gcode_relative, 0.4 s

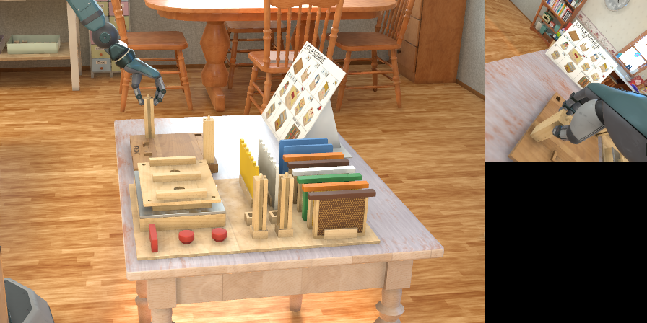R -66 -605 146, -2 -3 -100, -21 -98 3, 24, tips 15 28 125, 24 67 126, 6 67 126. Base. Camera -2147 -24 804, 85 -37 -37, -39 -92 2

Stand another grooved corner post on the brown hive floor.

G91 G1 X0.8 Y0.4 Z0.1 A0.0 B0.0 C0.0 S39.4
M100 (thumb) -0.1 -9.8 -0.6
M100 (index) 0.0 8.3 -1.2
M100 (middle) 0.1 9.2 -0.4
